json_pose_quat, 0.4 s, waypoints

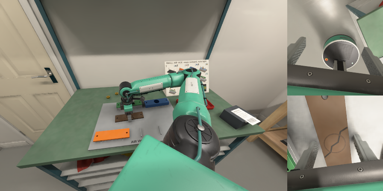R 415 -399 21, -1 0 -100, -69 72 0, 70. L 670 208 326, 0 0 -100, 0 -100 0, 110. Base. Head -58 36. Camera 101 -76 509, 43 -69 -59, -85 -53 0
{"right": {"position": [0.415, -0.399, 0.021], "rotation": [0.004, 0.374, -0.928, -0.001], "gripper": 0.070}, "left": {"position": [0.670, 0.208, 0.326], "rotation": [0.000, -1.000, -0.001, 0.001], "gripper": 0.110}, "base": [0.000, 0.000, 0.000], "head": [-1.013, 0.623]}

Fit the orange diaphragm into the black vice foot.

{"right": {"position": [0.416, -0.386, 0.085], "rotation": [0.003, 0.372, -0.928, -0.001]}}
